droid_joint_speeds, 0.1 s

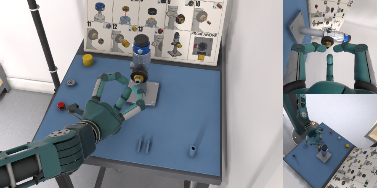R joints 41 -7 81 56 -34 -49, 486 -217 106, 93 -35 11, -20 -24 95, 22, tips 0 -19 137, 17 10 137, -17 10 137. Torso joints 804. Base. Camera 14 -358 613, 65 16 -74, 23 -97 -1

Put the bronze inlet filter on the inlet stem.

[-0.46, -0.14, 0.31, -0.41, 0.22, 1.97, 0.85, 0.000, 0.000, 0.000, 0.000, 0.000, 0.000, 0.000, 0.000, 0.000, 0.000, 0.000, 0.000, 0.00]
